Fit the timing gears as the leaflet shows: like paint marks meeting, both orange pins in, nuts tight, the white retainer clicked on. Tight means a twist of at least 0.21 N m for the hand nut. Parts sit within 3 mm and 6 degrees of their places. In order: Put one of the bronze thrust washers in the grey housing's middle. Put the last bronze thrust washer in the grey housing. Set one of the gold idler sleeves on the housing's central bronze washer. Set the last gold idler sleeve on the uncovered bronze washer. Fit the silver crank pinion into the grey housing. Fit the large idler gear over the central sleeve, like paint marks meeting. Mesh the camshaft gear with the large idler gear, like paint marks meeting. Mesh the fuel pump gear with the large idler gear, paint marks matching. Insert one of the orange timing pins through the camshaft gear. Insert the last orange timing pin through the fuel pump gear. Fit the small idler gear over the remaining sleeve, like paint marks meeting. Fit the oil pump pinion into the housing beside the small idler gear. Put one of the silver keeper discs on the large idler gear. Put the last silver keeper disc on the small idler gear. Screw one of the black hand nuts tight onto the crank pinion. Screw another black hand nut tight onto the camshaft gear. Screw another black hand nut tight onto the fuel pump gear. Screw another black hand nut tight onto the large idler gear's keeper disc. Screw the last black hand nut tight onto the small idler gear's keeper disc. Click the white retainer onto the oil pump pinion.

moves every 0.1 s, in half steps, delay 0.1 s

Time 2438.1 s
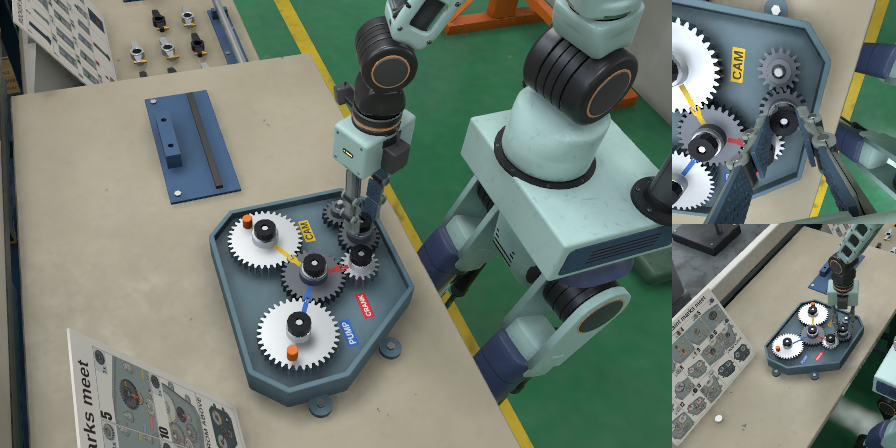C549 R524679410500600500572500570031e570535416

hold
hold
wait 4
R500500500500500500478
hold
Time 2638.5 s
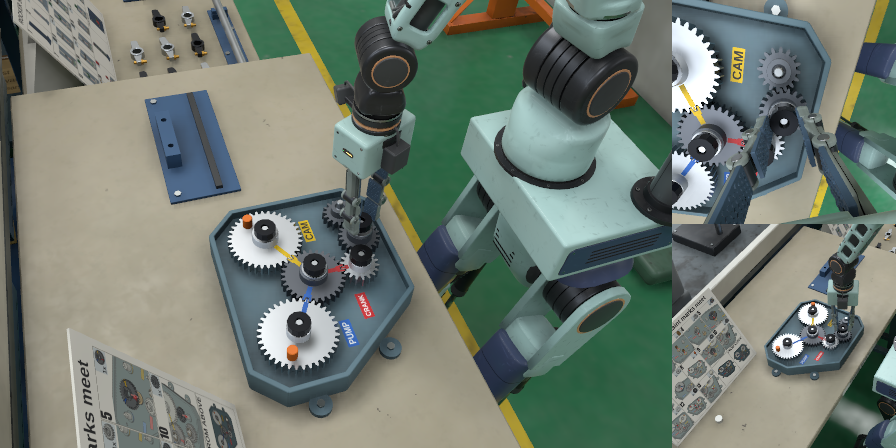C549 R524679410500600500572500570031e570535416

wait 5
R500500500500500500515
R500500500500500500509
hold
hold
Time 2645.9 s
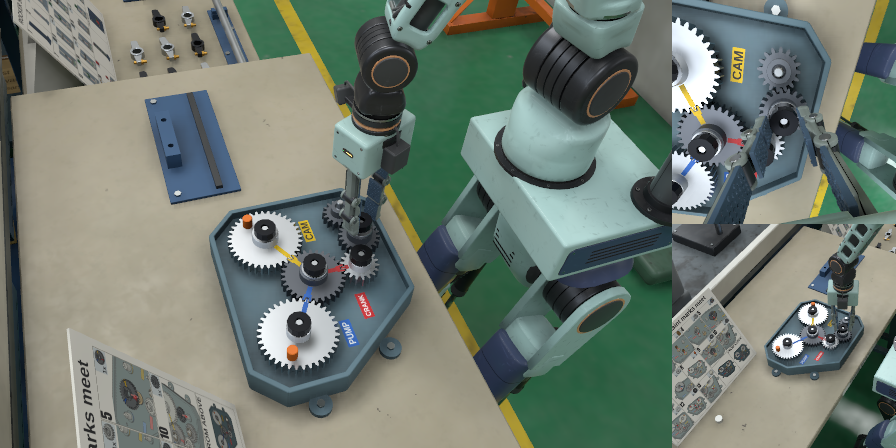C549 R524679410500600500572500570032e570535416

hold
hold
hold
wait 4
R500500500500500500515
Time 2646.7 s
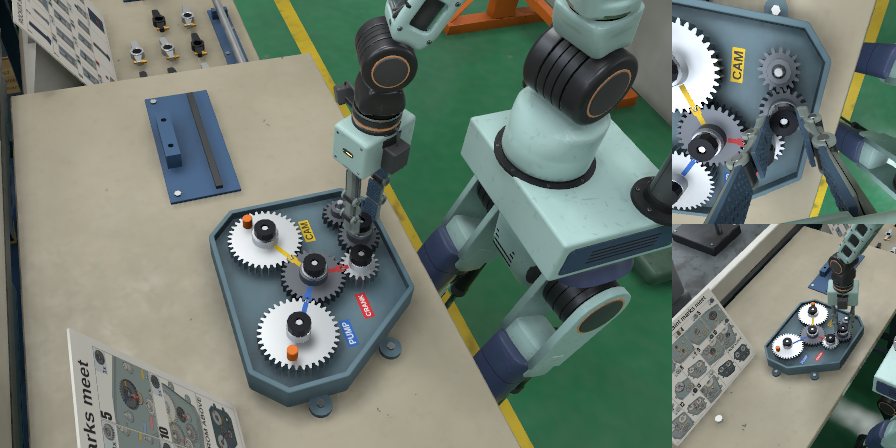C549 R524679410500600500572500570031e570535416

R500500500500500500509
hold
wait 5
R500500500500500500478
hold
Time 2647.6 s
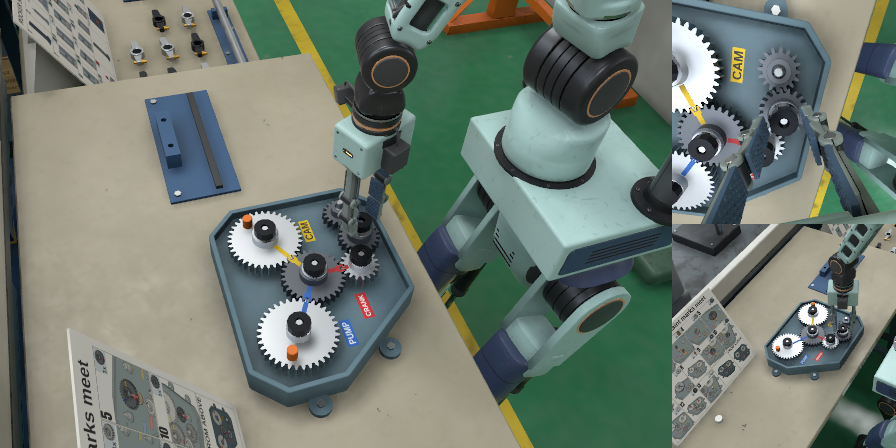C549 R524679410500600500572500570040e570535416

hold
hold
hold
hold
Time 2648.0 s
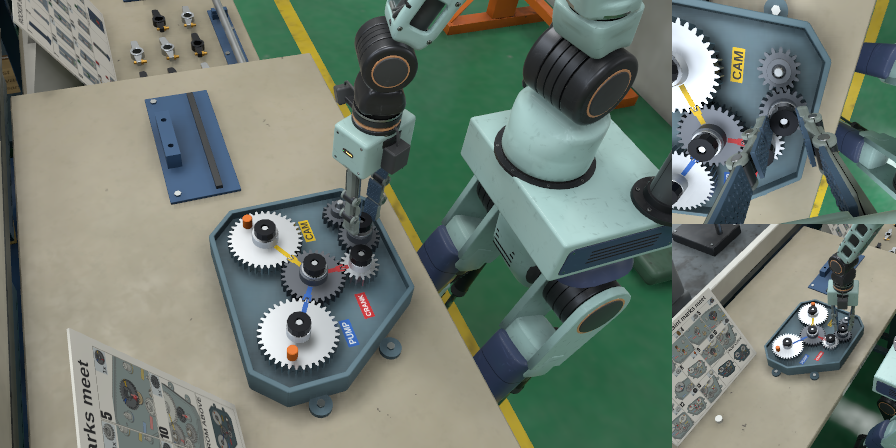C549 R524679410500600500572500570032e570535416

hold
hold
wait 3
R500500500500500500514
R500500500500500500509
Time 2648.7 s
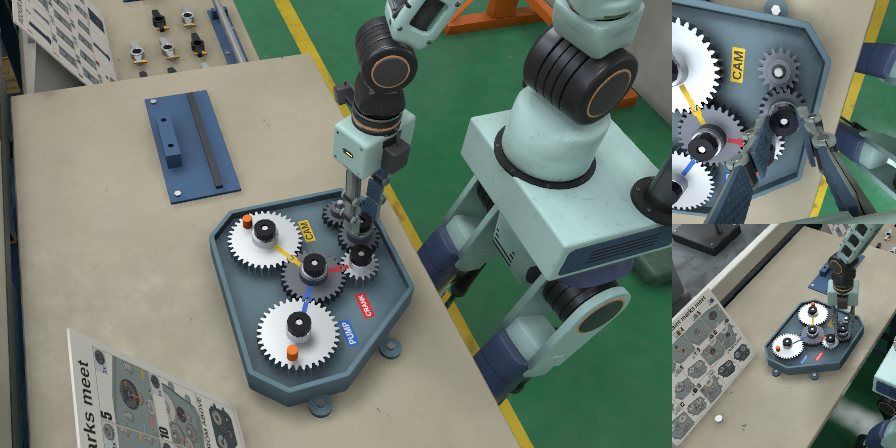C549 R524679410500600500572500570031e570535416

hold
hold
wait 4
R500500500500500500478
hold
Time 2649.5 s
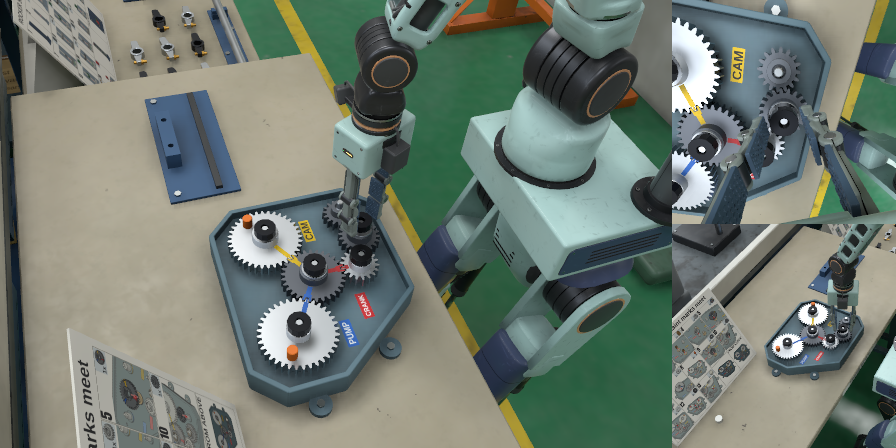C549 R524679410500600500572500570040e570535416

hold
hold
hold
hold
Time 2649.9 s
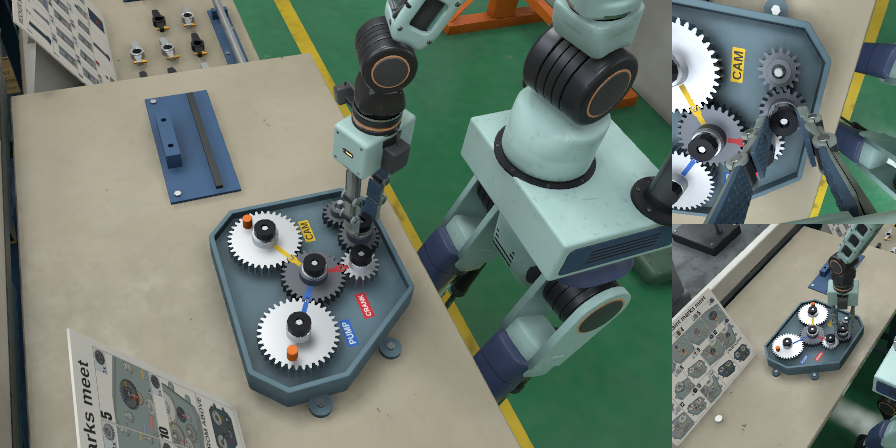C549 R524679410500600500572500570032e570535416

hold
hold
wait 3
R500500500500500500515
R500500500500500500509
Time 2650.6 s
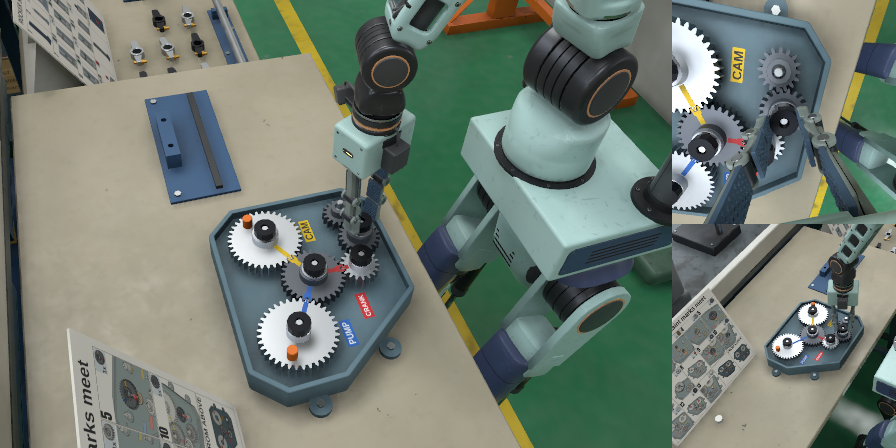C549 R524679410500600500572500570032e570535416

hold
hold
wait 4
R500500500500500500478
hold
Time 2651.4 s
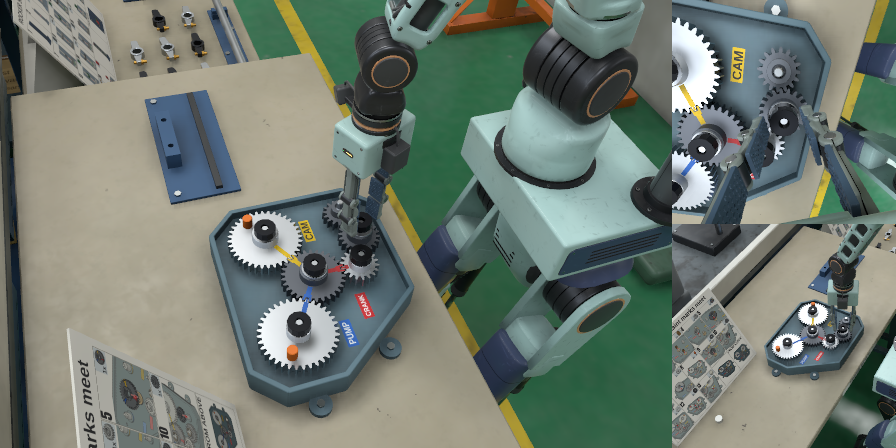C549 R524679410500600500572500570040e570535416

hold
hold
hold
hold
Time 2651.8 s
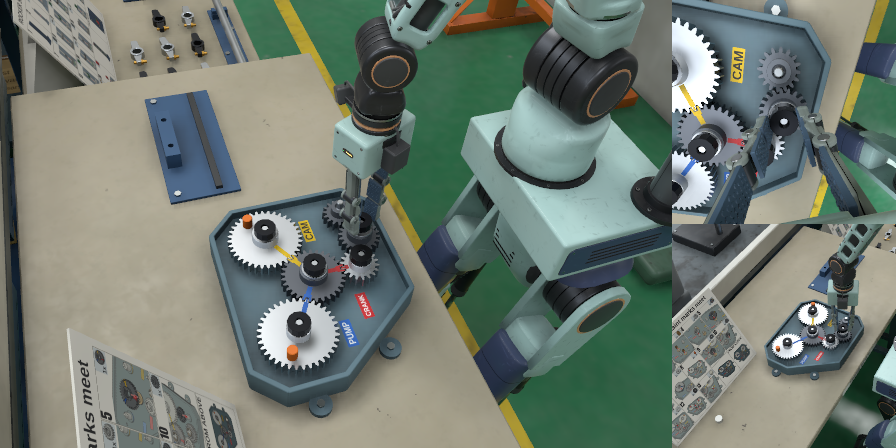C549 R524679410500600500572500570032e570535416

hold
hold
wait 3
R500500500500500500515
R500500500500500500509
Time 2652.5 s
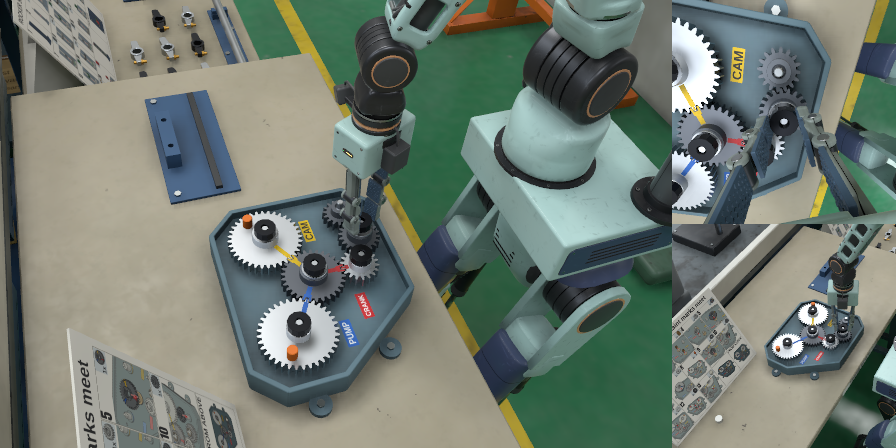C549 R524679410500600500572500570032e570535416

hold
hold
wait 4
R500500500500500500478
hold
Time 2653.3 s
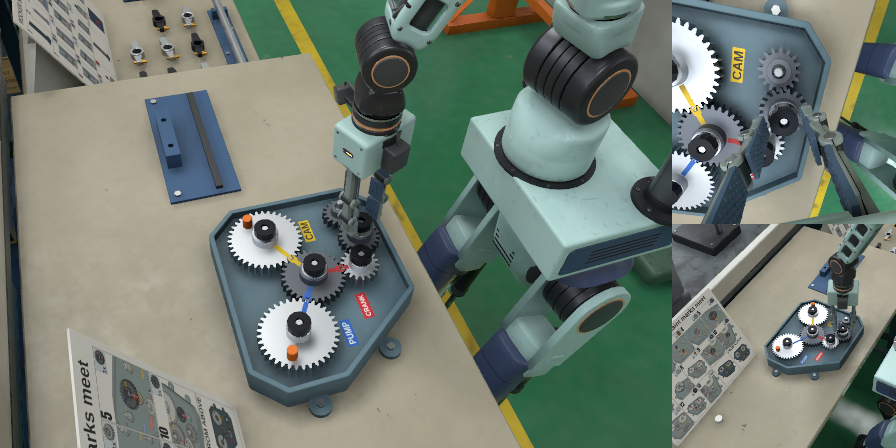C549 R524679410500600500572500570040e570535416

hold
hold
hold
hold
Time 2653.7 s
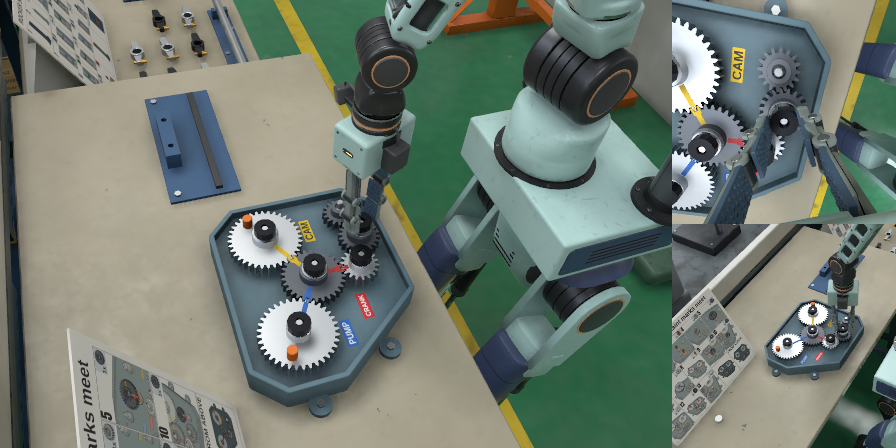C549 R524679410500600500572500570032e570535416

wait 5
R500500500500500500515
R500500500500500500509
hold
hold
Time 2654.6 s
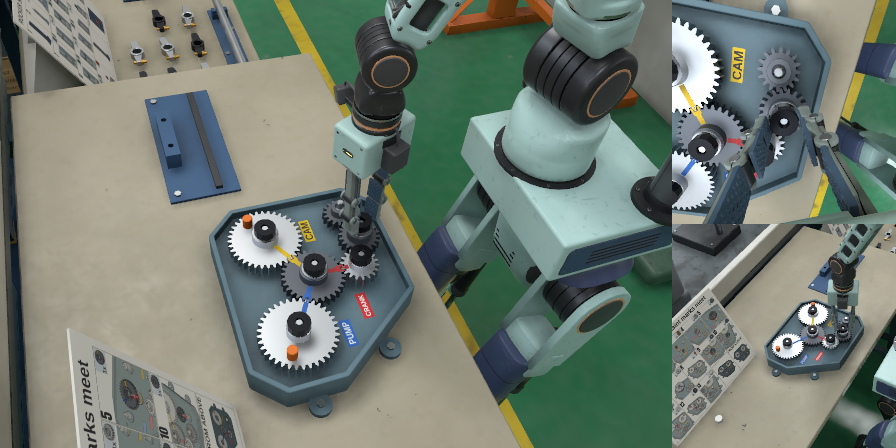C549 R524679410500600500572500570039e570535416

hold
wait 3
R500500500500500500478
hold
hold
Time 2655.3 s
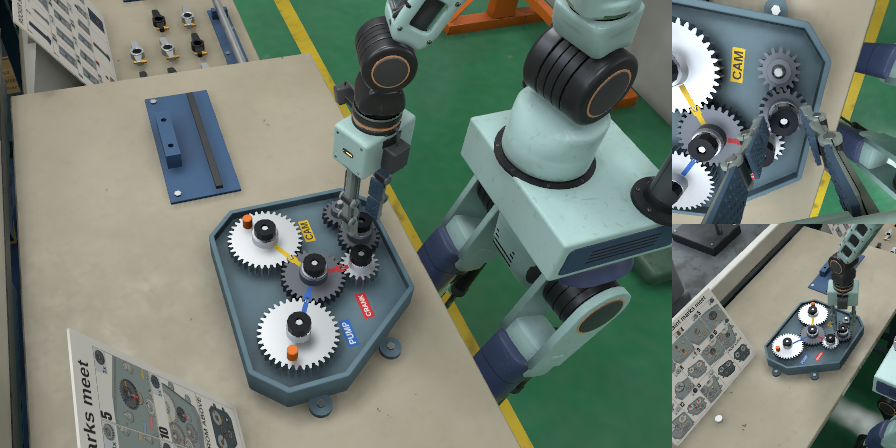C549 R524679410500600500572500570037e570535416

hold
hold
hold
hold
